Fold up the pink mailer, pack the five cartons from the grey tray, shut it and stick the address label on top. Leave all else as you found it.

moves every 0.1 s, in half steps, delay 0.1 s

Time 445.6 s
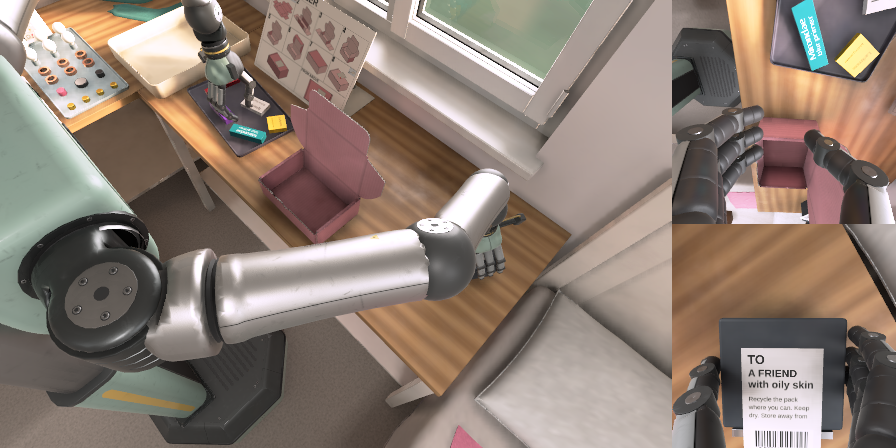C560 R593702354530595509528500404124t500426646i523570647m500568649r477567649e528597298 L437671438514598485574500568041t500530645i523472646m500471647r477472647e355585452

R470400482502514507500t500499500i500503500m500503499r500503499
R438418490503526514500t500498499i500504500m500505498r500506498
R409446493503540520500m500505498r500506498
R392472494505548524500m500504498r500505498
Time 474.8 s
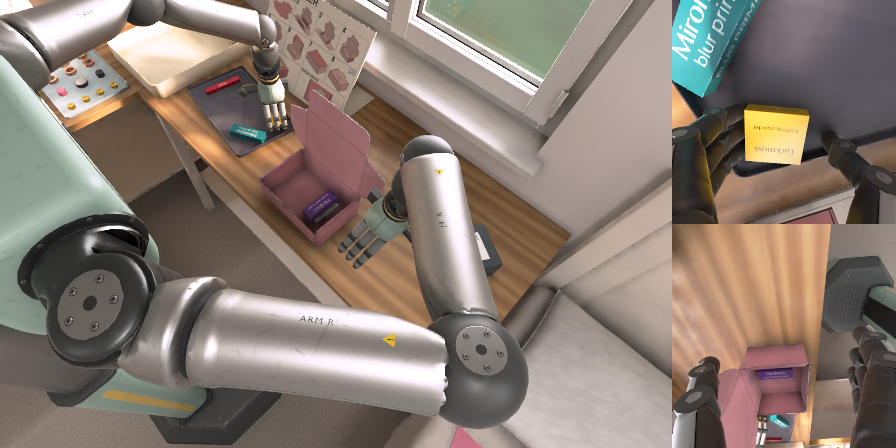C560 R523672346485598515427499431126t500424645i523574647m500574647r477574647e528584265 L453717477500600499479501598076t500547645i523455647m500454647r477454647e399605443

hold
L496500499t500496500i500503500m500503500r500503500
L496498499i500505500m500505500r500505500
Lt500496500
L497498500t500496500i500505500m500505500r500505500
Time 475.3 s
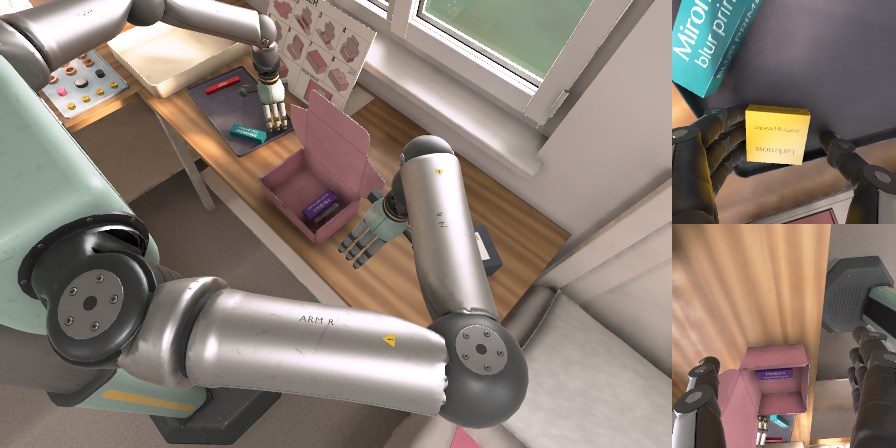C560 R523672346485598515427499431126t500424645i523574647m500574647r477574647e528584265 L453717477500600499479501598071t500545645i523456647m500456647r477457647e399605443

Lt500495500i500505500m500505500r500505500
Li500505500m500505500r500505500
Lt500495500i500505500m500505500r500505500
Lt500495500i500505500m500505500r500505500
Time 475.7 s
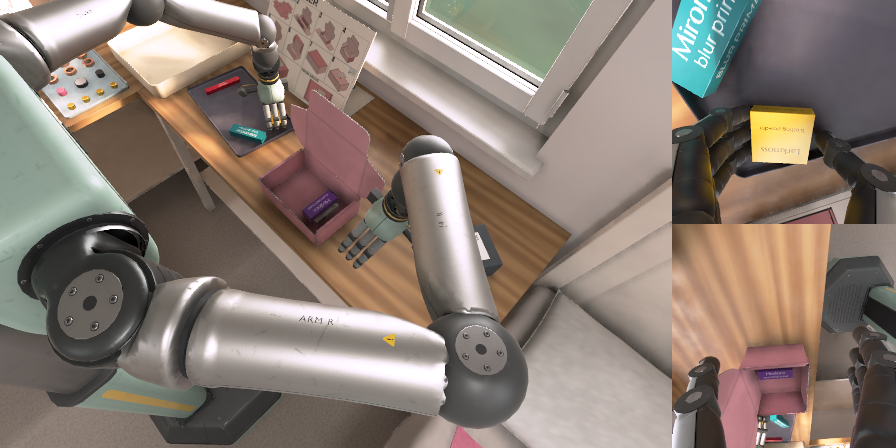C560 R523672346485598515427499431126t500424645i523574647m500574647r477574647e528584265 L453717477500600500479500598062t500540645i523461647m500461647r477462647e398605443

Lt500495500i500505500m500505500r500505500
Lt500495500i500505500m500505500r500505500
Lt500501500i500501500m500505500r500501500
Lt500496499i500502499m500502499r500502499
Lt500490498i500504499m500504499r500504499
Lt500485497i500507499m500506499r500507499
L498478493
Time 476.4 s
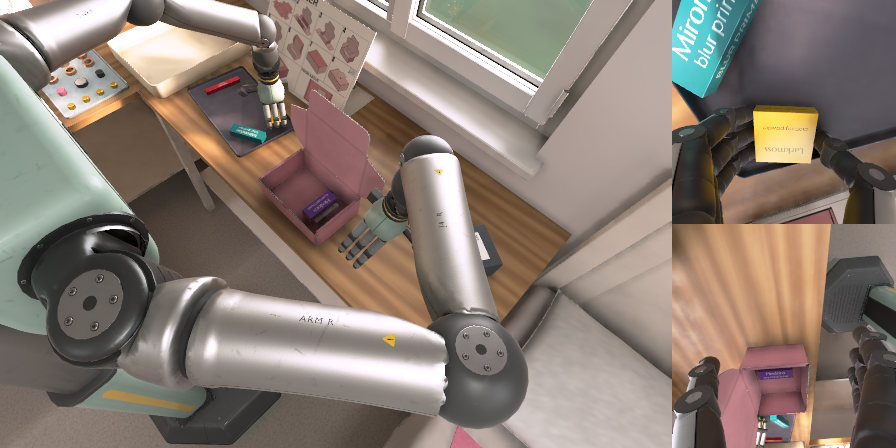C560 R523672346485598515427499431126t500424645i523574647m500574647r477574647e528584265 L453717477500600500479500598055t500537645i523464646m500465646r477465647e398605443

L502432477i500508499m500508499r500508499
L501396459500498500500
L489394437500494500500
L474410417500486500500m500507499
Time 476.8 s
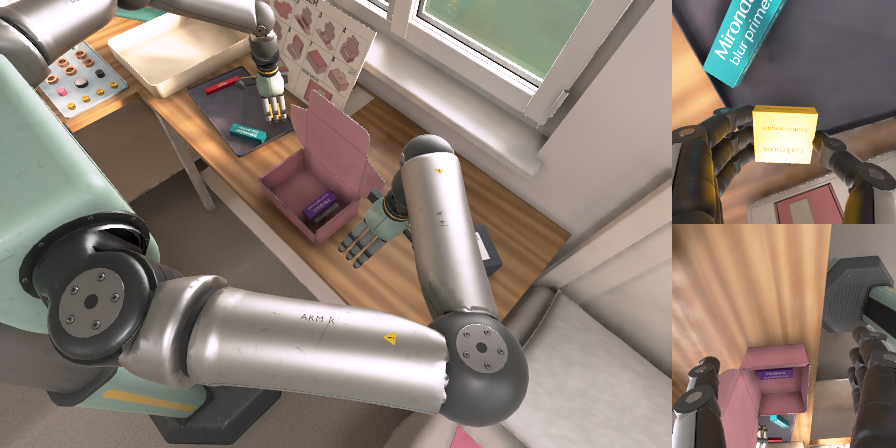C560 R523672346485598515428499431126t500424645i523574647m500574647r477574647e528584265 L454705473500600500479500598054t500536645i523464646m500465646r477466647e393596446

L460438400499480501500e441464518
L450460391499476501500e445478514
L447468388497474500500e452484509
L461472388497474500500
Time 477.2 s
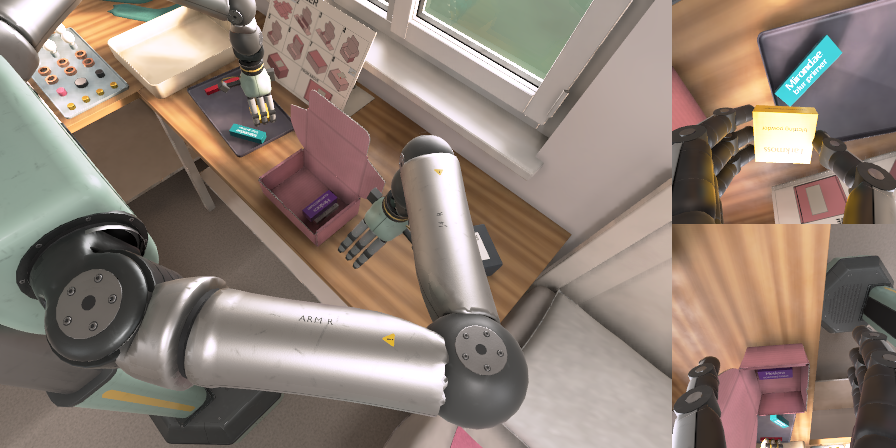C560 R523672346485598515427499431126t500424645i523574647m500574647r477574647e528584265 L446690453500600501466499594054t500536645i523464646m500465646r477466647e379587451

L496480386497474500500
L536490390499474501500e568496484
L573500404499478501500e607488469
L596506417499482501500e619496459
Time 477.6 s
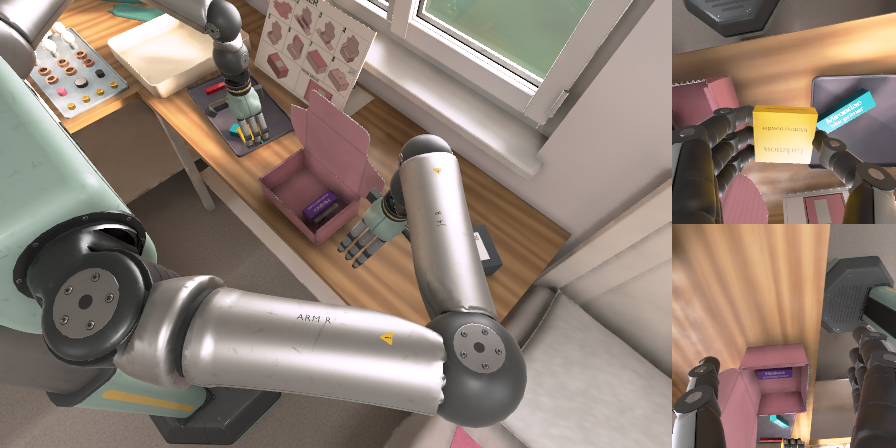C560 R522672346485598515427499431126t500424645i523574647m500574647r477574647e528584265 L445686429500600501448500585054t500536645i523464646m500465646r477466647e381586450

L603508421497482500500e615510452
L597514424499482499500e606522447
L588528432499484499500e596532440
Re500496506 L572552445499486499500
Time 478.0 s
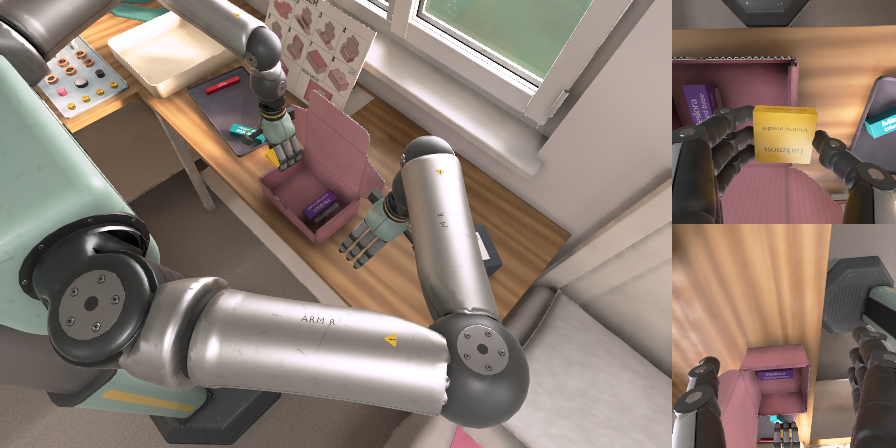C560 R523672346485598515427499431126t500424645i523574647m500574647r477574647e528584265 L467688412499600500437500577054t500536645i523464646m500465646r477466647e406587440

L542582468
L517592491501498499500e528568474
L500588503e508572486
L499568504e503554489
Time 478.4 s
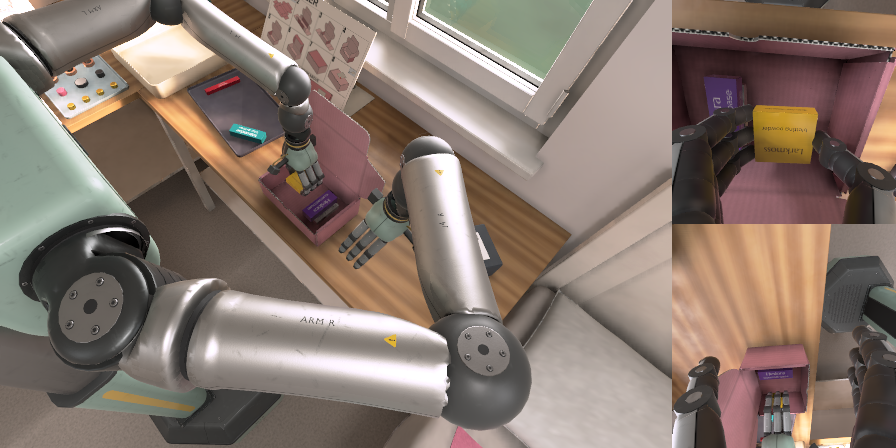C560 R523672346485598515427499431126t500424645i523574647m500574647r477574647e528583265 L478704404499600500432499573054t500536645i523464646m500465646r477466647e419598431

L496552502e505536489
L497534500
hold
L497502500
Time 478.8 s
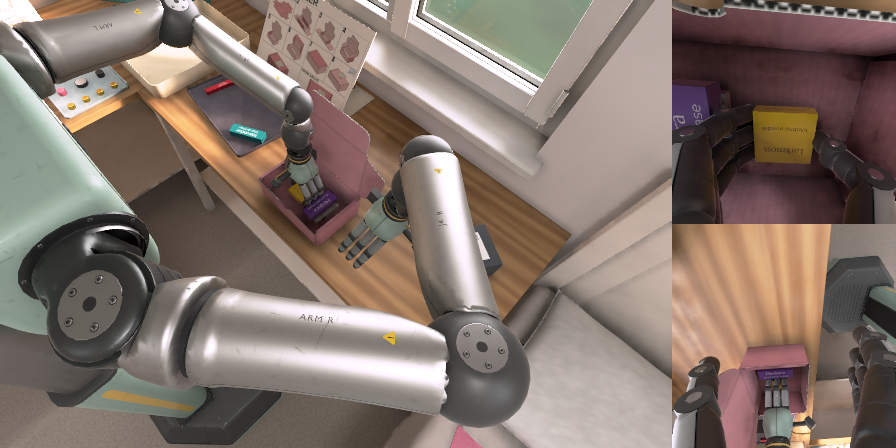C560 R523672346485598515428499431126t500424645i523574647m500574647r477574647e528583265 L478716405499600500432500573054t500536645i523464646m500465646r477466647e420607429

hold
hold
hold
hold
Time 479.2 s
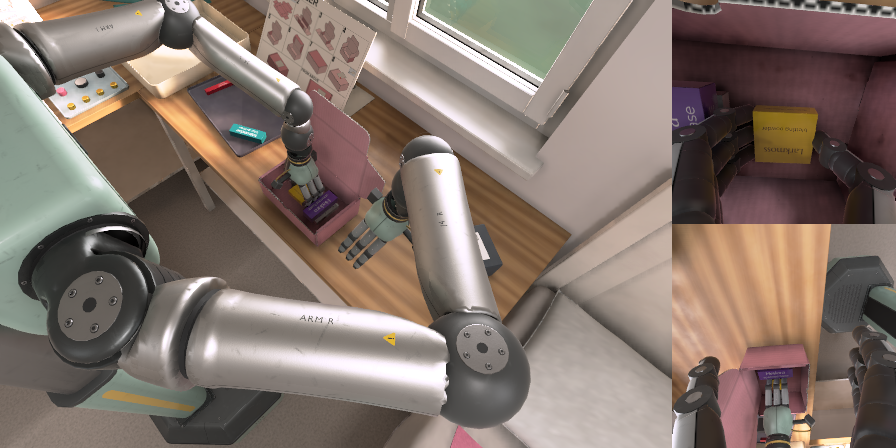C560 R523672346485598515427499431126t500424645i523574647m500574647r477574647e528583265 L478717405500600500432500573054t500536645i523464646m500465646r477466647e419607429

hold
L496496502
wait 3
Lt500492499i500504500m500504500r500505500
Lt500499500i500501500m500501500r500501500
Lt500501500i500499500m500499500r500499500
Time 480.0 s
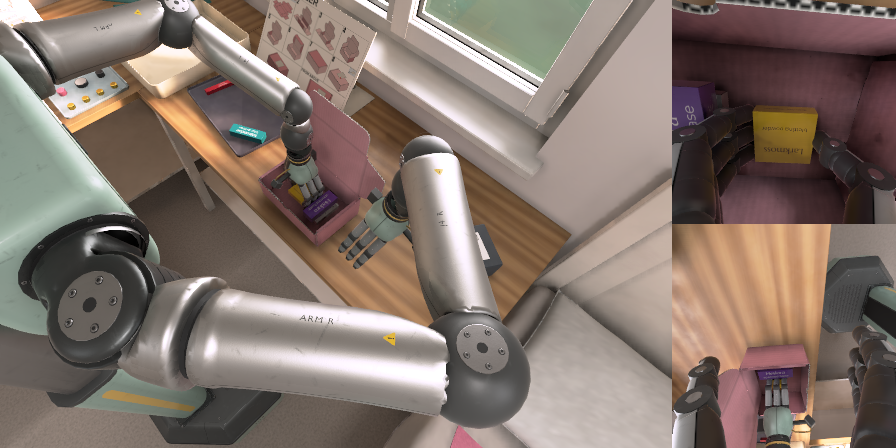C560 R523672346485598515428499431126t500424645i523574647m500574647r477574647e528583265 L478717405500600500432500573054t500536645i523464647m500465647r477465647e419607429

hold
Lt500501500i500499500m500499500r500499500
Li500499500m500499500r500499500
Lt500504500i500496500m500496500r500496500
Lt500506500i500495500m500495500r500495500
Lt500504500i500497500m500496500
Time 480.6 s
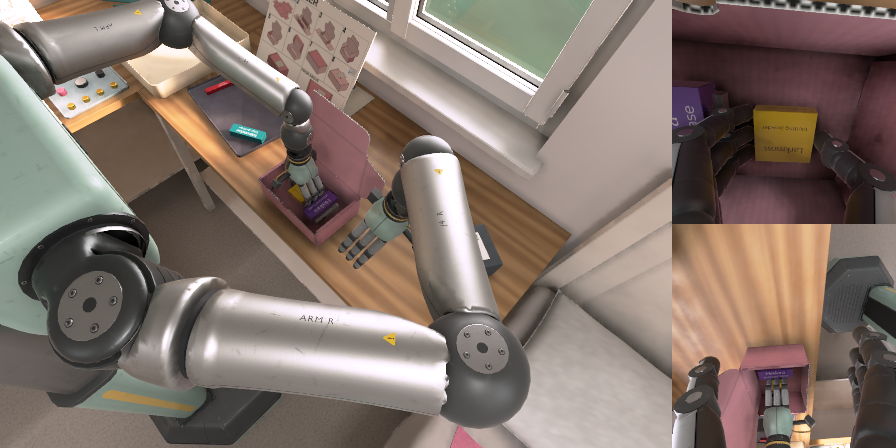C560 R523672346485598515427499431126t500424645i523574647m500574647r477574647e528583265 L478717405500600500432500573058t500538645i523462647m500463647r477464647e419607429

hold
hold
hold
L497446497t500497500i500503500m500503500r500503500
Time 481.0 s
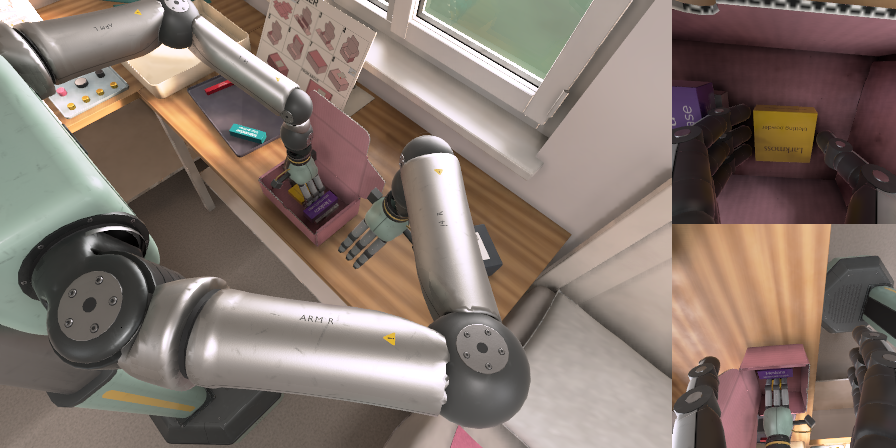C560 R523672346485598515427499431126t500424645i523574647m500574647r477574647e528583265 L478717405500600500432500573066t500542645i523459647m500459647r477460647e419607429

L493396499t500495500i500505500m500505500r500505500
L483376506500504500500t500495500i500505500
L464390518500510500500t500495500i500505500m500505500r500505500e464428535
L437422542500522500500t500495500i500505500m500505500r500505500
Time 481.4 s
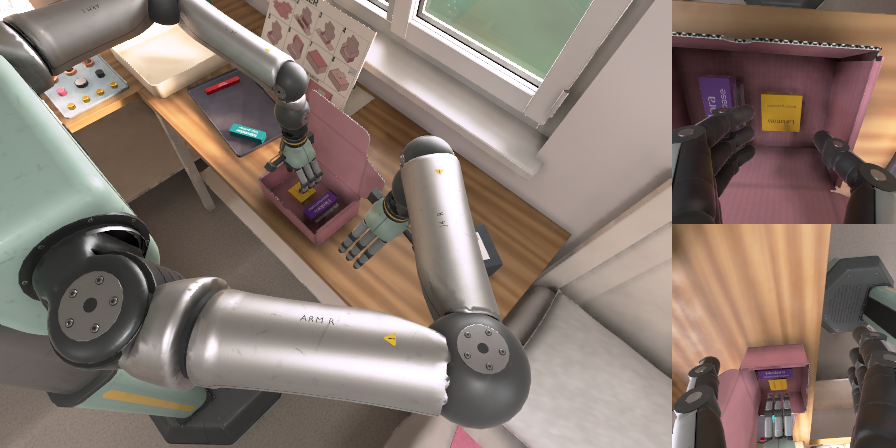C560 R523672346485598515428499431126t500424645i523574647m500574647r477574647e528583265 L476700405500600500433500574059t500539645i523463647m500463647r477463647e416597433

L412462563499532501500t500499500i500501500m500501500r500501500
L398484574499538501500t500496500i500502500m500502500r500503500
L397490576500540500500t500499500
L397492576500540500500t500498500e399478536
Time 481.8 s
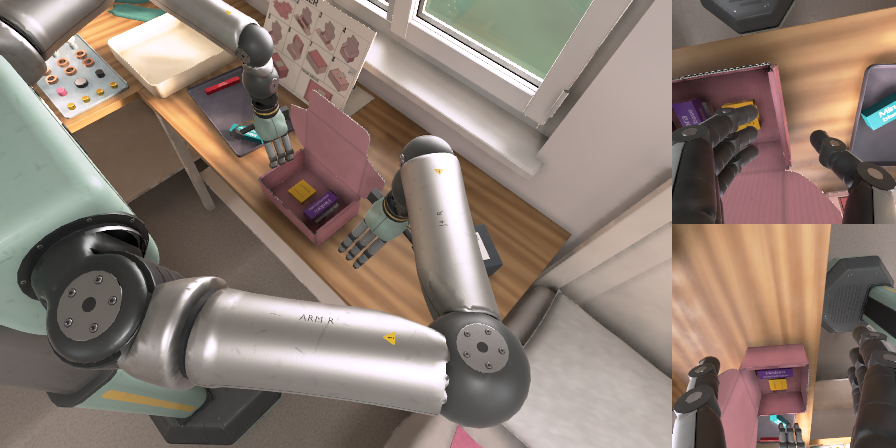C560 R523672346485598515428499431126t500424645i523574647m500574647r477574647e528583265 L457688419500600500454500589052t500535645i523466647m500466647r477467647e398588444

L404496577501540501500t500493499i500504499m500505499r500504499
L420500589501548501500t500499500i500501500m500501500r500501500
L438506602501558501500i500501500r500499500
L460510606501560501500m500499500
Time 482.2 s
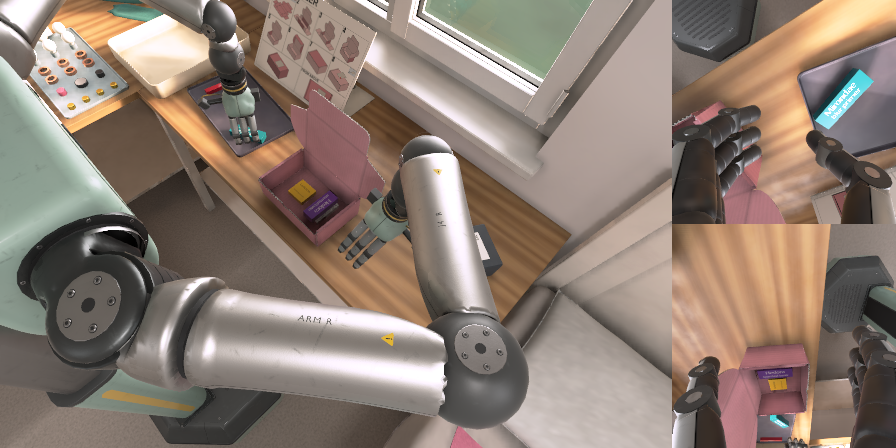C560 R522672346485598515427499431126t500424645i523574647m500574647r477574647e528583265 L440688434500600500481500598045t500532645i523469646m500469646r477470646e376584451

L475512601501558501500t500501500r500499500
L486512581500550500500e497496500
L489508561500538500500e507494498
L494502535503522500500
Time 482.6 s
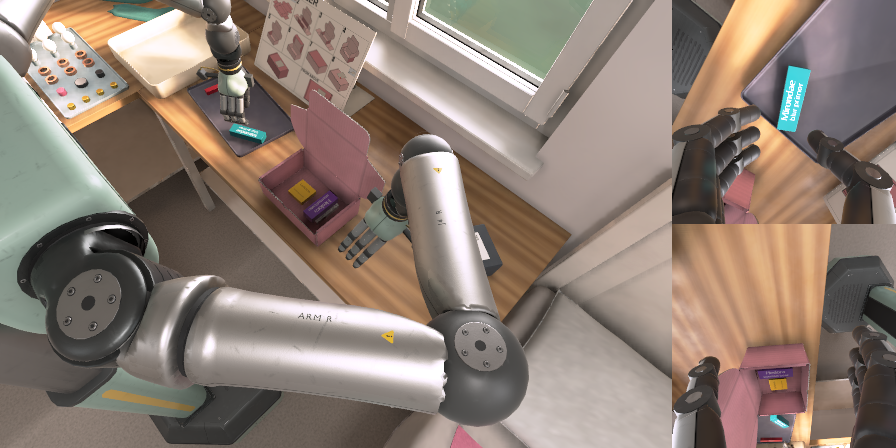C560 R523672346485598515427499431126t500424645i523574647m500574647r477574647e528583265 L433691457500600499526501597048t500533645i523468646m500468646r477468647e369583452

hold
hold
L500498497500500500500
hold
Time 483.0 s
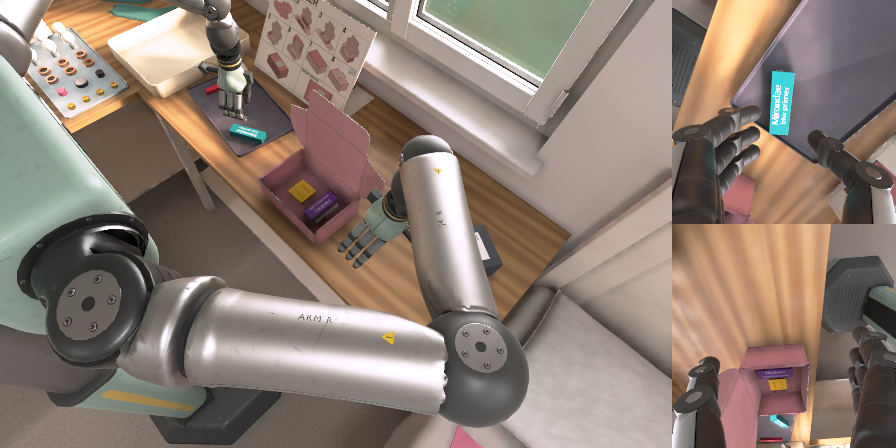C560 R522672346485598515428499431126t500424645i523574647m500574647r477574647e528583265 L433691460500600500532500595048t500533645i523468646m500468646r477468647e369583452

hold
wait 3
L498500496
hold
L499498499
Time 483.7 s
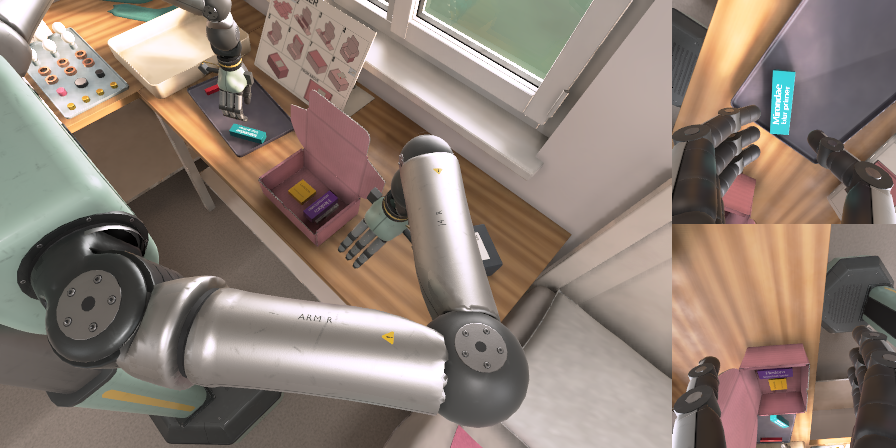C560 R523672346485598515427499431126t500424645i523574647m500574647r477574647e528583265 L433692460500600500532500595048t500533645i523468646m500468646r477468647e369583452

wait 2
L497538497t500502500i500498500m500498500r500497500
L496576496
L494586494t500502500i500498500r500498500
L497572497
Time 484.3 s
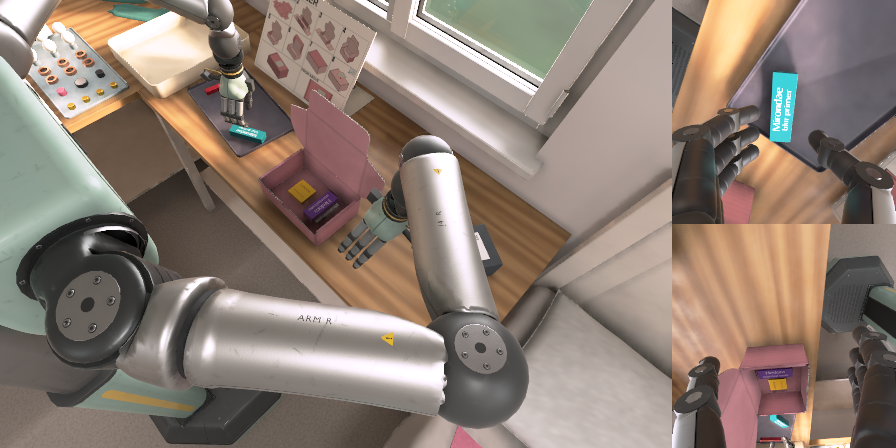C560 R522672346485598515427499431126t500424645i523574647m500574647r477574647e528583265 L433699459499600500532500595050t500534645i523467646m500467646r477467647e371587452

L497558497
L497546497
L497534500
L499528499
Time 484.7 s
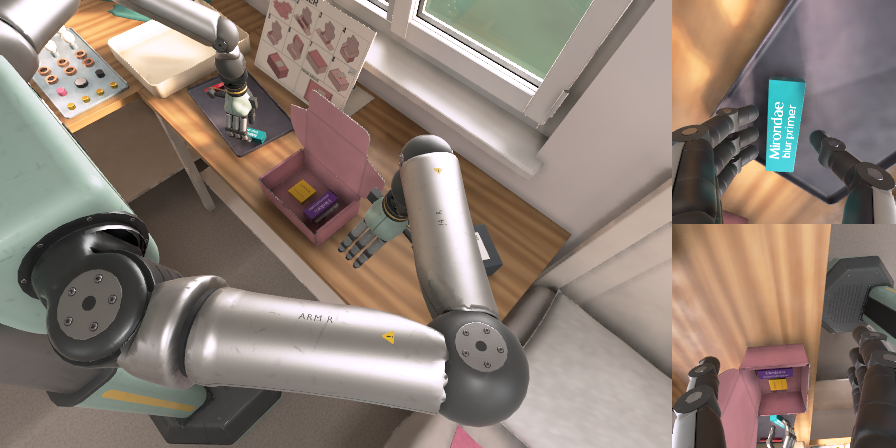C560 R523672346485598515428499431126t500424645i523574647m500574647r477574647e528583265 L433713459499600500532500595051t500535645i523467646m500467646r477466647e374595452

L499514499
hold
hold
Lt500497500i500503500m500503500r500503500
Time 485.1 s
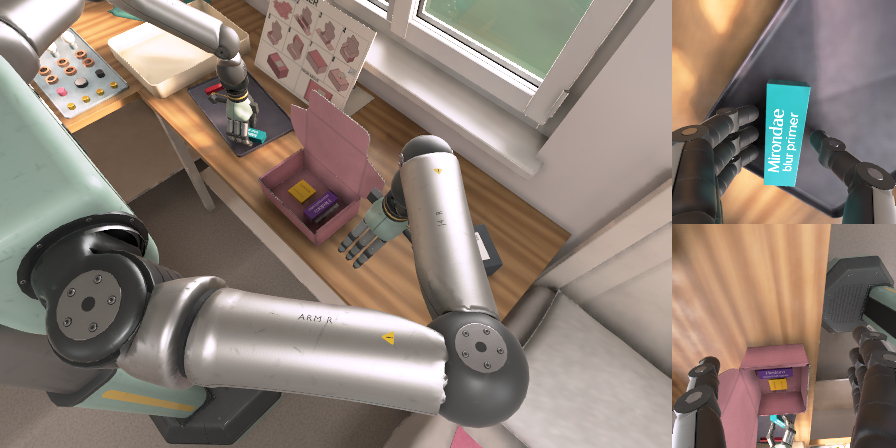C560 R523672346485598515427499431126t500424645i523574647m500574647r477574647e528583265 L433717459500600500532500595051t500535645i523467646m500467646r477466646e375598451

L499498499t500495500i500505500m500505500r500505500
hold
Lt500495500i500505500m500505500r500505500
Lt500495500i500505500m500505500r500505500
Lt500495500i500505500r500505500
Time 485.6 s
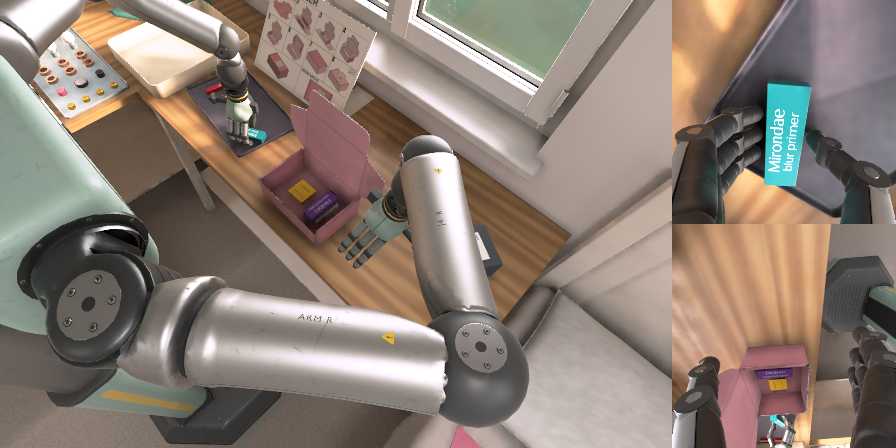C560 R523672346485598515427499431126t500424645i523574647m500574647r477574647e528583265 L433717459500600500532500595042t500531645i523471646m500471646r477470646e375598451

Lt500495500i500504500m500504500r500505500
Lt500495500i500505500m500504500r500505500
Lt500495500m500504500r500505500
Lt500501500i500499500m500499500r500505500
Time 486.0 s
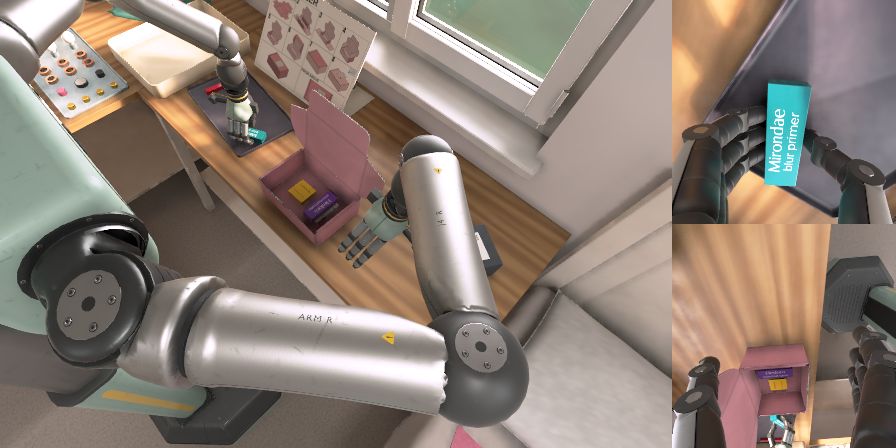C560 R523672346485598515428499431126t500424645i523574647m500574647r477574647e528583265 L433717459500600500532500595032t500526645i523477647m500476646r477476647e375598451

Lt500498499i500501500m500501500r500501500
Lt500492498i500504499m500503499r500503499
Lt500487496i500507498m500506498r500505498
Lt500486496m500507498r500506498
L499480499i500507498r500507498
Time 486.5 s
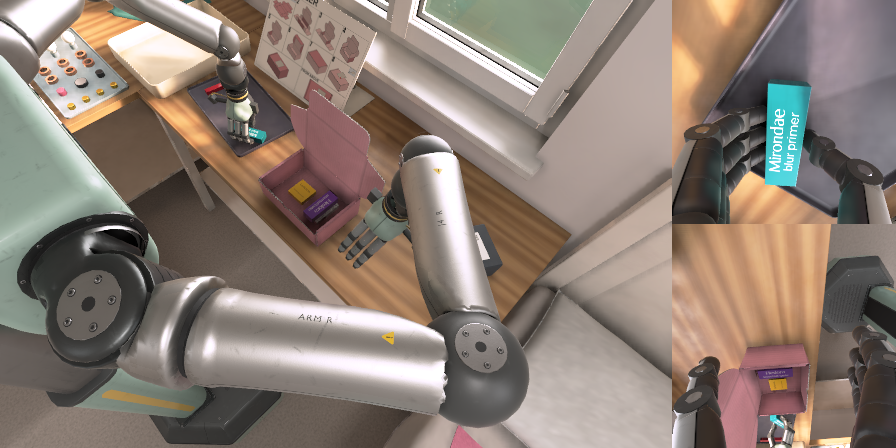C560 R523672346485598515427499431126t500424645i523574647m500574647r477574647e528583265 L433717459500600500532500595030t500524645i523477647m500477646r477477647e375597451

L499430499
L501392487500494500500
L503386462500476500500
L507404435500458500500
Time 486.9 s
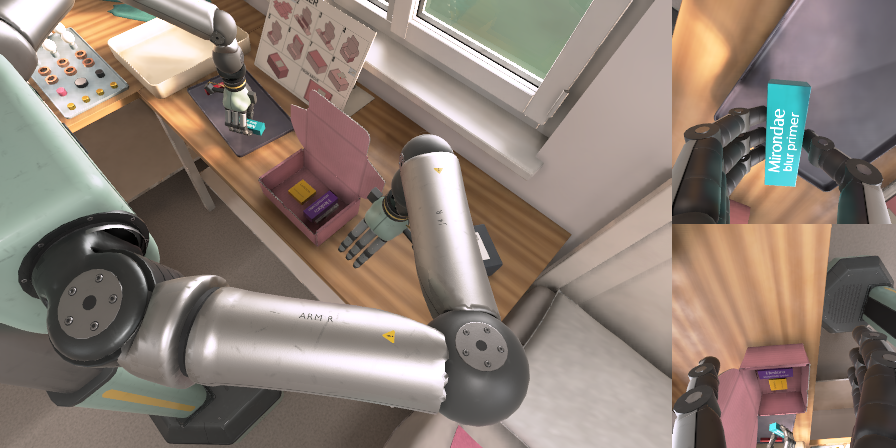C560 R523672346485598515428499431126t500424645i523574647m500574647r477574647e528583265 L433704458500600500530500595029t500524645i523477646m500477646r477477646e371591452

L512430412499444501500
L523452400499436501500e528486497
L542468396499436501500e558492492
L562480398497440500500e580498486
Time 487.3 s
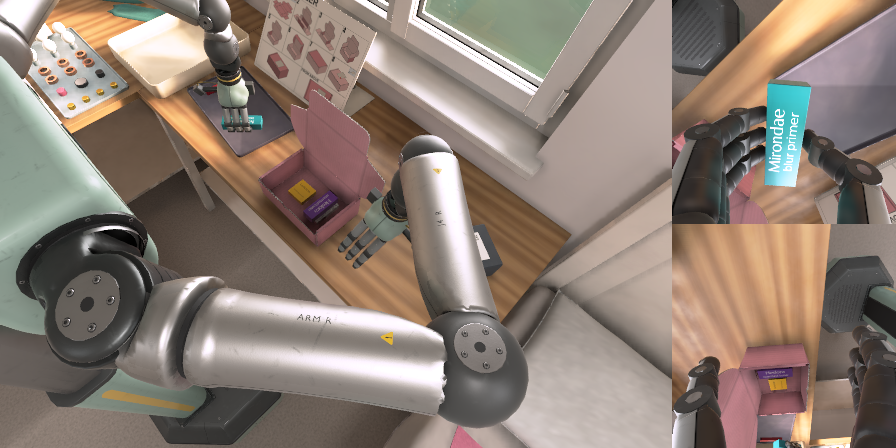C560 R522672346485598515427499431126t500424645i523574647m500574647r477574647e528583265 L436688441500600501492499600029t500524645i523477646m500477646r477477646e371585452

L579494409497450500500
L594502419500460500500e617504465
L599508423500464500500e618496455
L597510424499464499500e613506445
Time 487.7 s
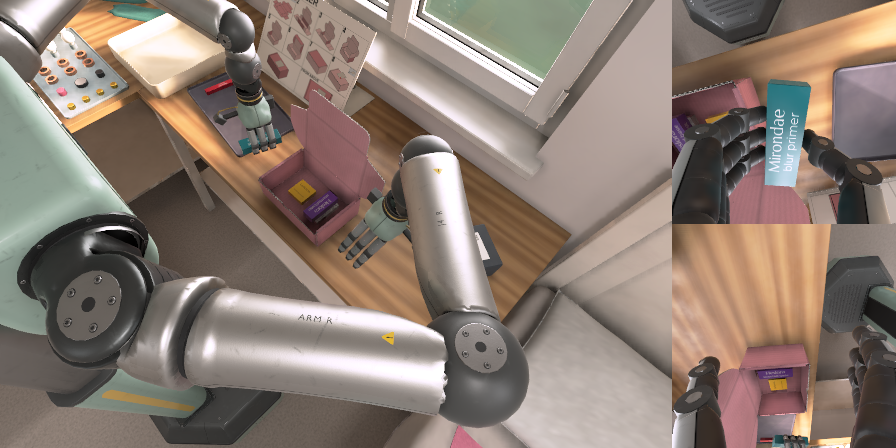C560 R523672346485598515427499431126t500424645i523574647m500574647r477574647e528583265 L453686422500600500456500590029t500524645i523477646m500477646r477477646e391585447

L595516427499466499500
L585534437499470499500
L556568459500480500500
L528586482501490499500
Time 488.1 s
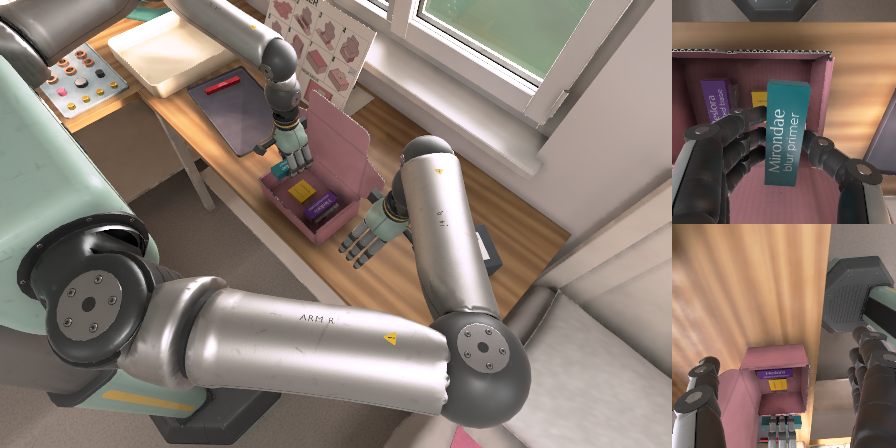C560 R523672346485598515427499431126t500424645i523574647m500574647r477574647e528583265 L474691407499600500435500576029t500524645i523477646m500477646r477477646e413589435

L507582498
L499564504
L496550504
L497536500
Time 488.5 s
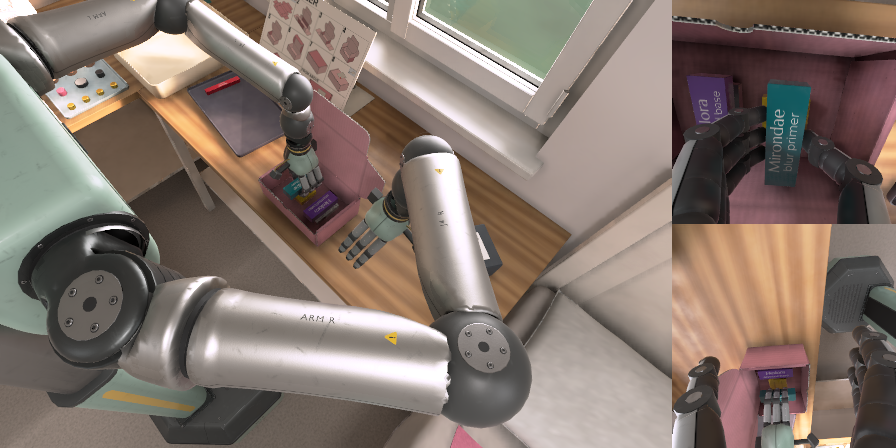C560 R523672346485598515428499431126t500424645i523574647m500574647r477574647e528583265 L478708405499600500431499573029t500524645i523477646m500477646r477477646e419601430

hold
L497502500
hold
hold
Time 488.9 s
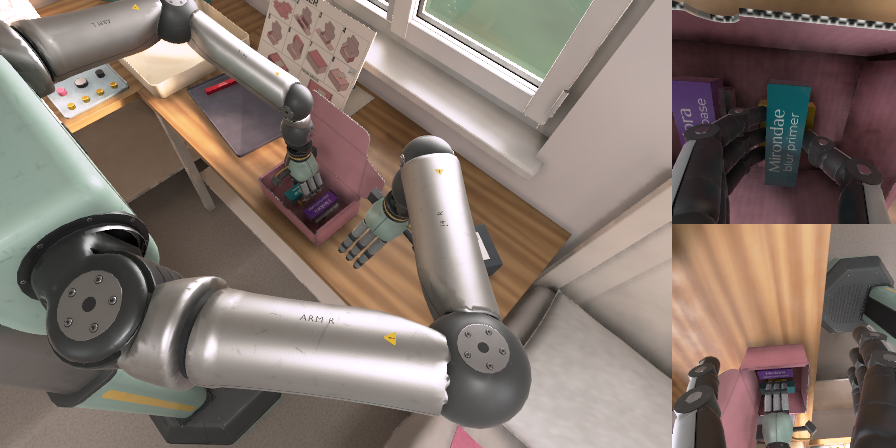C560 R523672346485598515427499431126t500424645i523574647m500574647r477574647e528583265 L478713405499600500432499573029t500524645i523477646m500477646r477477646e419604429

L497498500
Lt500489497i500506499m500506499r500506499
Lt500496499i500503500m500502500r500503500
Lt500501500i500499500m500499500r500499500
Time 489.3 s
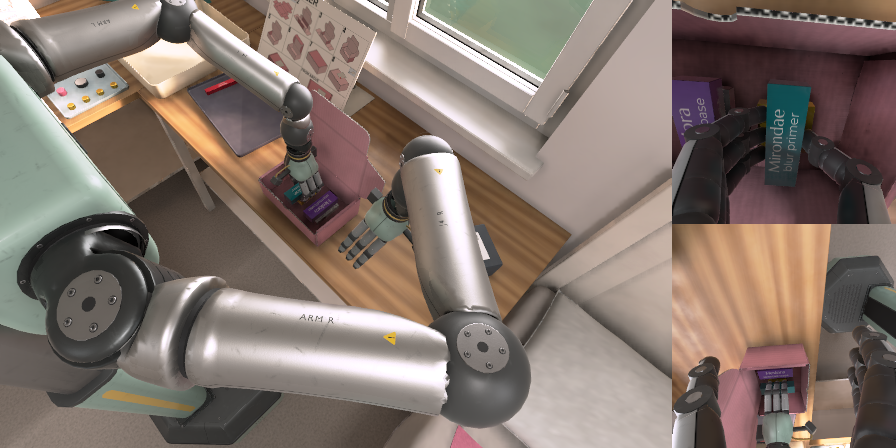C560 R523672346485598515427499431126t500424645i523574647m500574647r477574647e528583265 L478713405500600500432500573030t500524645i523477647m500477646r477477647e419604429

hold
Lm500499500
Lt500501500i500499500m500499500r500499500
Lt500502500i500498500m500498500r500497500
Lt500506500i500495500m500495500r500495500
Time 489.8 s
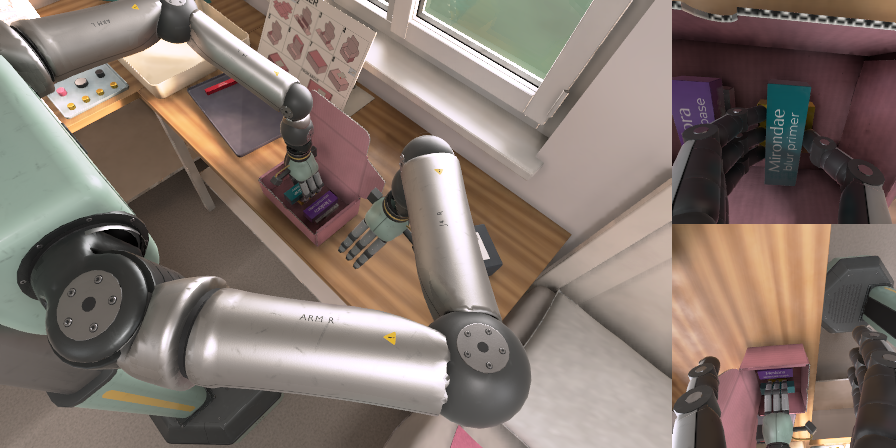C560 R523672346485598515427499431126t500424645i523574647m500574647r477574647e528583265 L478713405500600500432500573034t500526645i523475647m500475647r477475647e419604429

hold
Lt500504500
hold
hold
hold
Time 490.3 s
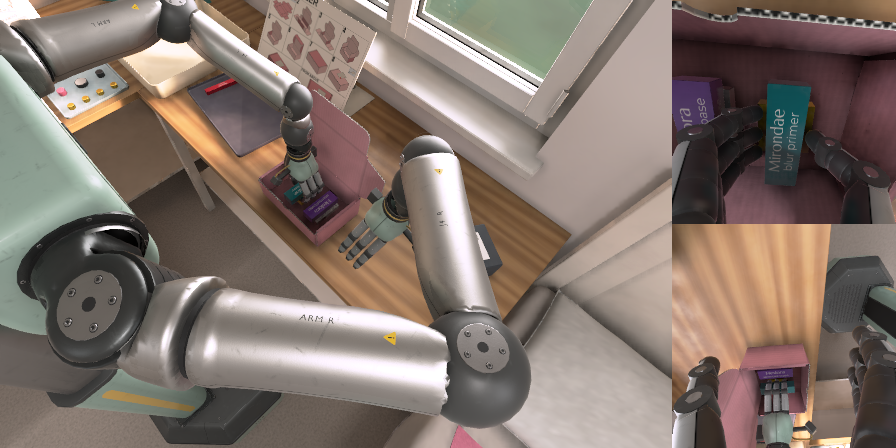C560 R523672346485598515427499431126t500424645i523574647m500574647r477574647e528583265 L478713405500600500432500573043t500531645i523471647m500471647r477471647e419604429

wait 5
L494446500t500497500i500503500m500503500r500503500
L489394500t500498500i500501500m500501500r500501500
L468386513500502500500t500494498i500503499m500503499r500503499
L441408532500504500500t500497500i500503500m500502500r500503500e446428542
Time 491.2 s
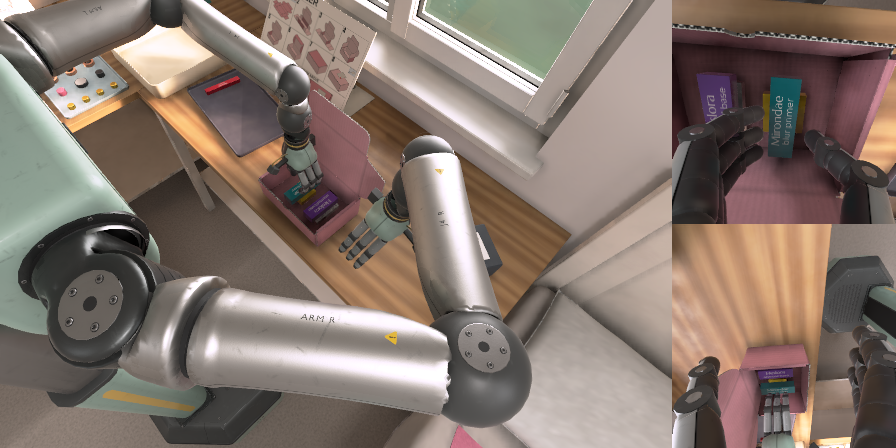C560 R523672346485598515428499431126t500424645i523574647m500574647r477574647e528583265 L477699405500600500432500573040t500530645i523472647m500472647r477472647e417598432

L418442557500504500500t500497500i500502500r500502500e425432550
L402474570499504501500t500493499i500504500m500504500r500504500e408458553
L396490577499506501500t500500501i500501500m500502500r500501500
R497498500 L394494579499506501500m500501500
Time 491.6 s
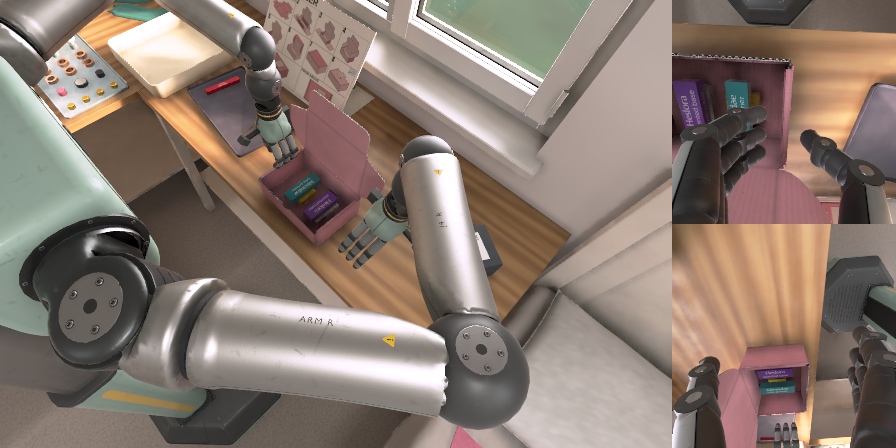C560 R523672346485598515428499431126t500424645i523574647m500574647r477574647e528583265 L459688417500600500434500575032t500525644i523475646m500475646r477475647e401585443

L400494578500506500500
L404494585501504501500t500501500e399490525
L419498594501504501500e408498517
L434502606500504500500e424508510
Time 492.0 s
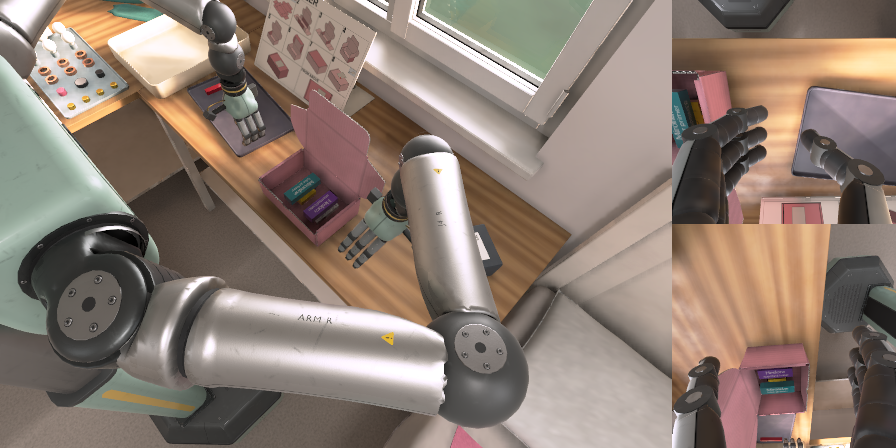C560 R522672346485598515427499431126t500424645i523574647m500574647r477574647e528583265 L440688433500600500437500578034t500526645i523475646m500475646r477475647e376583451

L444506616500504500500
L450504618501504501500
L452504617
L453504616501502501500
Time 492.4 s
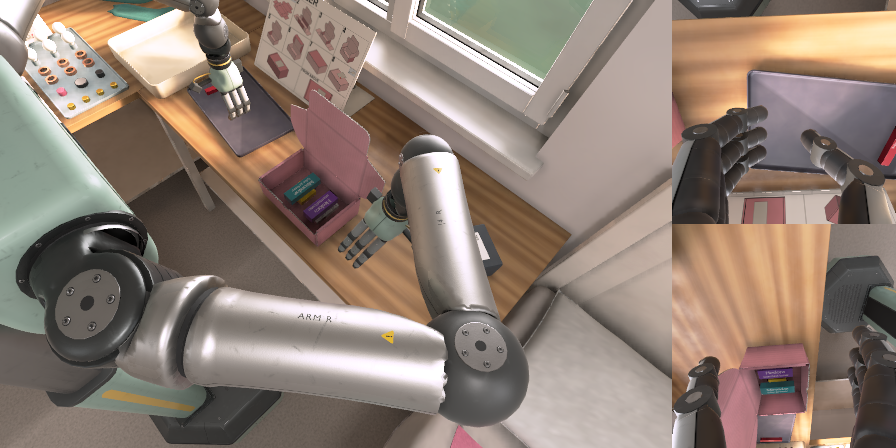C560 R522672346485598515427499431126t500424645i523574647m500574647r477574647e528583265 L426689460500600500440500580034t500526645i523475646m500475646r477475647e361585452

L453504616500504500500
L452504617e506500500
L450504618503504500500
L454502617
